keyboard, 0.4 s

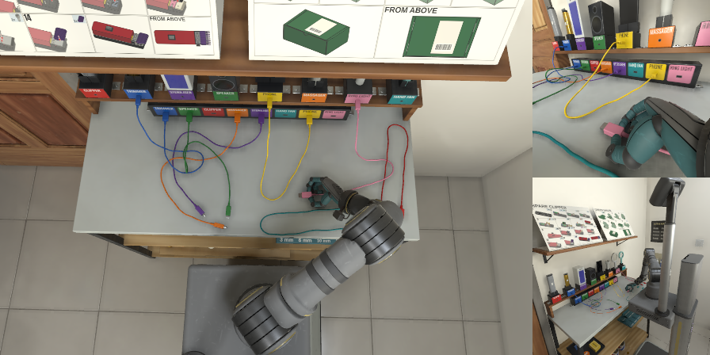R 114 1146 298, -72 69 -12, -16 0 99, 6, tips 15 25 90, 16 50 91, 5 37 59. Base. Camera 1145, 0 96 29, 100 0 0

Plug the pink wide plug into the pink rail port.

> r4 x6 thumb 0 1 -1 middle 0 0 -1
